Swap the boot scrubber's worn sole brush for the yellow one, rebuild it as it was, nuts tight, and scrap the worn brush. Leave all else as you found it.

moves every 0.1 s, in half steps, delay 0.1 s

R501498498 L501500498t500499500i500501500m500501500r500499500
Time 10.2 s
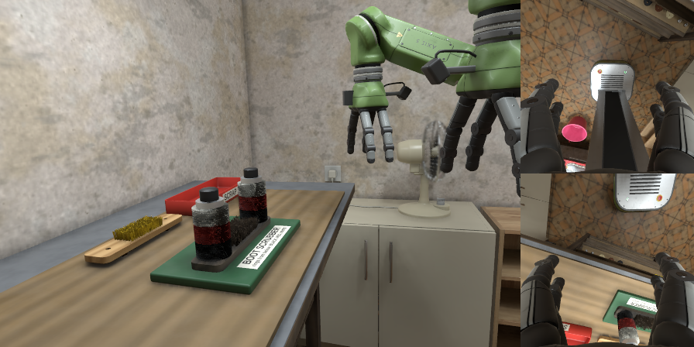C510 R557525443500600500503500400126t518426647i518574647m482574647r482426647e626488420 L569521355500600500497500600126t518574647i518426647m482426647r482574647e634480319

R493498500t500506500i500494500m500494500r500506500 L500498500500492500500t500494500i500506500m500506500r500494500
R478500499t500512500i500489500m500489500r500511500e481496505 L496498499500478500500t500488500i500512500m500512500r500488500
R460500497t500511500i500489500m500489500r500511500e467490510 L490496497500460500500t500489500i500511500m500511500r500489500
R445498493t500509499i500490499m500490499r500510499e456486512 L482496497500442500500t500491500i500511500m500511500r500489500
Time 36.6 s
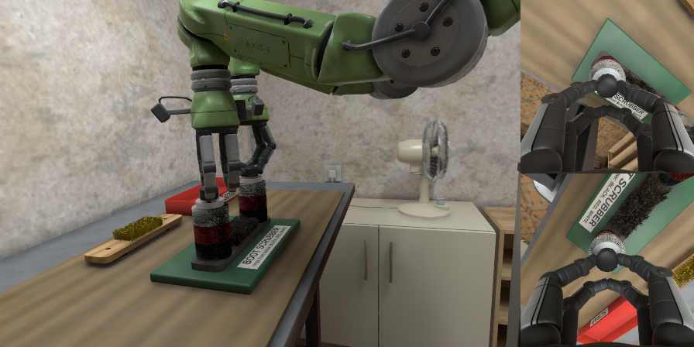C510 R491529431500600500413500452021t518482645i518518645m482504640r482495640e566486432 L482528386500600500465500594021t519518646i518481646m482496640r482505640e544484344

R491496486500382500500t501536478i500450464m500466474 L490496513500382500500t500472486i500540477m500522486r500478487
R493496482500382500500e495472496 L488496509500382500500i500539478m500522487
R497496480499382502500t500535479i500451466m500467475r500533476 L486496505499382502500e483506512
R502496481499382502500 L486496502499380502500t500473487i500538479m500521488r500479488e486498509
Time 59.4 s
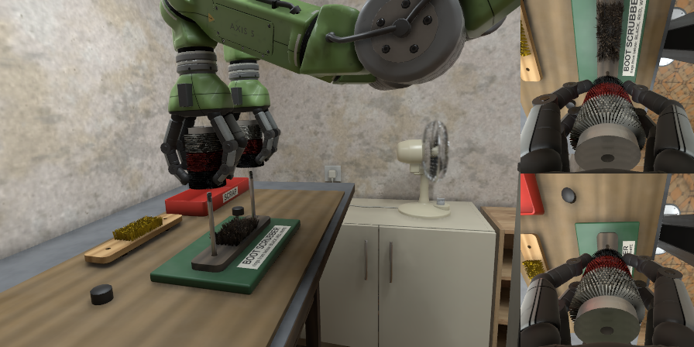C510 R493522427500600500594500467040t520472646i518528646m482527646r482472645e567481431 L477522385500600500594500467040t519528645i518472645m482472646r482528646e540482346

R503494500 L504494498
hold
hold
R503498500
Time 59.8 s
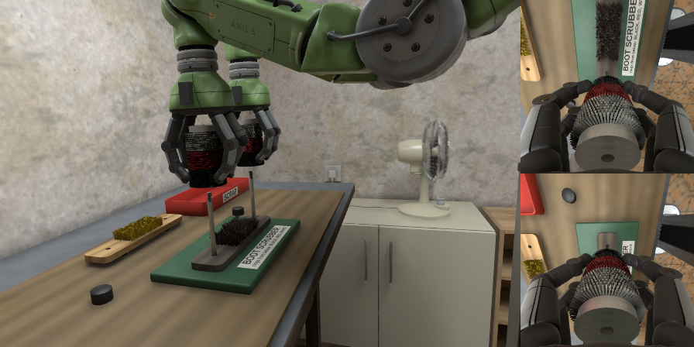C510 R493521427500600500594500467040t520472646i518528646m482527646r482472645e567481431 L477521384500600500594500467040t519528645i518472645m482472646r482528646e540482346

hold
R505498506 L499498494
R509498517 L491498486
R513498533 L482498471
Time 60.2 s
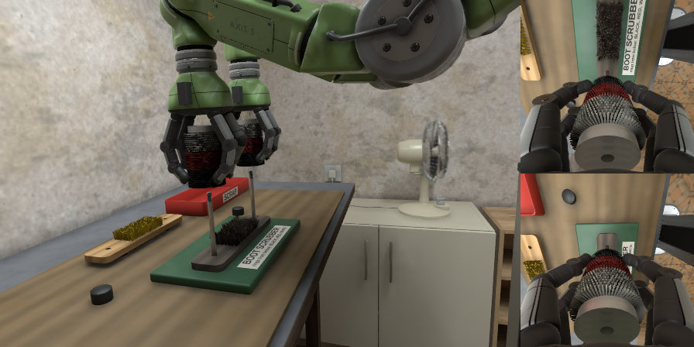C510 R493521428500600500594500467040t520472646i518528646m482527646r482472645e567481431 L477521384500600500594500467040t519528645i518472645m482472646r482528646e540482346

R518498549 L470498457
R524502564 L460500444
R527506573 L453504436
R525514572 L454512435
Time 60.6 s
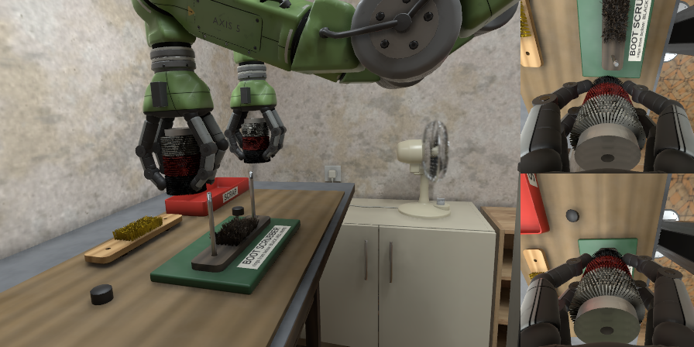C510 R497522439500600500594500467040t520472646i518528646m482527646r482472645e570481433 L469522374500600501594500467040t519528645i518472645m482472646r482528646e538481345

R521526561 L460522444
R518542549 L468538456
R513556535 L477554467
R511568526 L485568476
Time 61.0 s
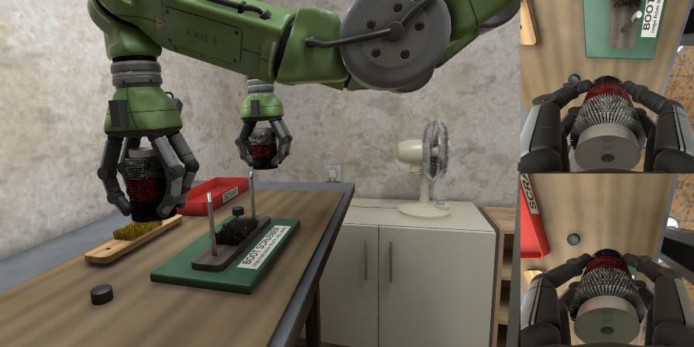C510 R501529452500600500594500467040t520472646i518528646m482527646r482472645e574483434 L461528363500600500594500467040t519528645i518472645m482472646r482528646e534484344

R508578516i501470489m501470489r501528490 L491580486
R506580509i501470489m501470489r501528490 L496582492e507526498
R504574505i501470489m501470489r501528490 L499576494
R504560505i501470489m501471489r501528490 L501562496
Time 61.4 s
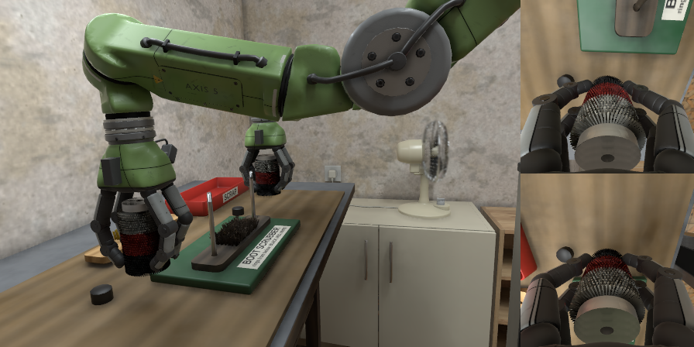C510 R502546455501600500594499467040t520472646i518528646m482527646r482472645e575490434 L459545360501600500594499467040t519528645i518472645m482472646r482528646e533490343

R503544502i501470489m501471489r501528490 L501546496
R504534501t498521493i501470489m501470489r501528490 L501536498
R503528500i502470489m502470489r502528490 L503530500
R503520500i502470489m502470489r502528490 L503522500t499480494i501528490m501529489r501470489
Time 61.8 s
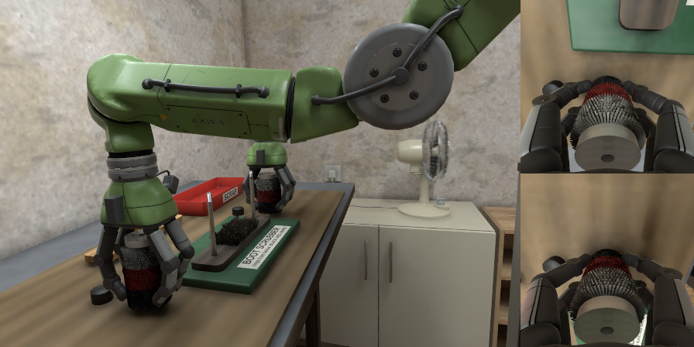C510 R502555455500600500594500467040t519472646i518528646m482527646r482472645e576494434 L459556359500600500594500467040t519528645i518472645m482472646r482528646e534493343

R503510500t499521493i502470489m502470489r502528490 Li501528490m501529489r501470489
Ri502470489m502470489r502528490 Li501528490m501529489r501470489
Ri502470489m502470489r502528490 Li501528490m501529489r501470489
Ri502470489m502470489r502528490 Li501528490m501529489r501470489
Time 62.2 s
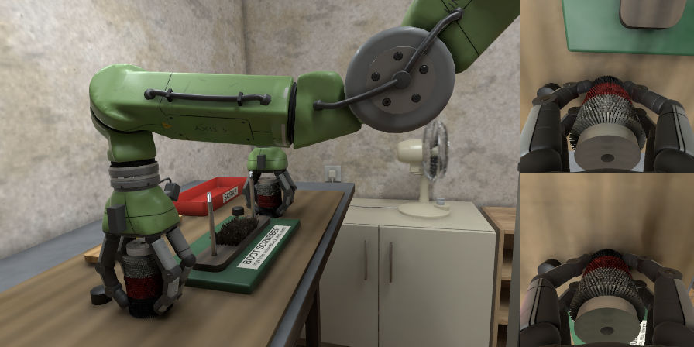C510 R502558455500600500594500467040t519472646i518528646m482528646r482472645e576495434 L459558359500600500594500467040t519528646i518472645m482472646r482528645e534494343

Rt499512497i501483495m501483495r501516496 Lt500489497i501516495m501517495r501483495
Rt500501500i500498500m500498500r500502500 Lt500499500i500502500m500502500r500498500
Rt500499500i500501500m500501500r500499500 Lt500501500i500499500m500499500r500501500
Rt500499500i500501500m500501500r500499500 Lt500501500i500499500m500499500r500501500
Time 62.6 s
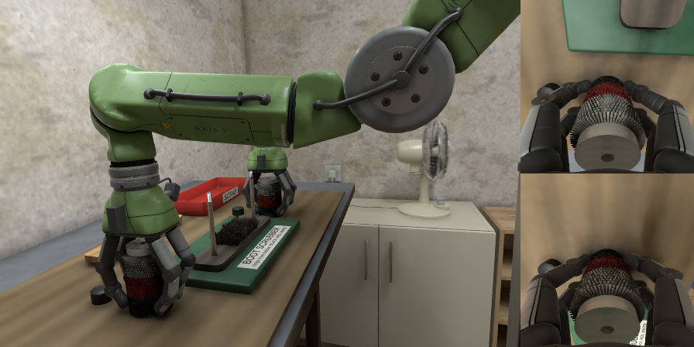C510 R502557455500600500594500467043t519470646i518530646m482529646r482471646e576495434 L459557359500600500594500467043t519529646i518471646m482471646r482530646e534494343

Rt500499500i500501500m500501500r500499500 L501502498t500501500i500499500m500499500r500501500
Rt500498500i500502500m500502500r500498500 Lt500502500i500498500m500498500r500502500
R503496500t500492500i500508500m500509500r500491500 L503494500t499509500i500492500m500491500r500508500
R503484500t499487500i500512500m500514500r500486500 L503482500t499513500i500487500m500488500r500512500
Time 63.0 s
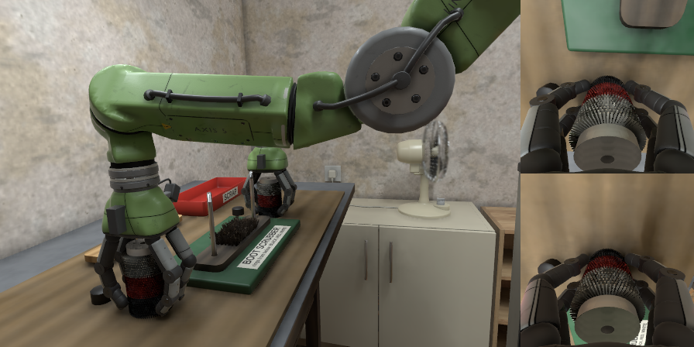C510 R502557455500600500594500467048t519468646i518532646m482531646r482469646e576495434 L459558359500600500594500467048t519532646i518468646m482468646r482532646e534494343

R501460498t499491500i500509500m500510500r500489500 L502468501t499509500i500490500m500491500r500509500
R501430498i500504500r500495500 L501456498i500495500
R501408498m500501500 L503442500t500500501r500501501
R501396498 L503428500i500500501
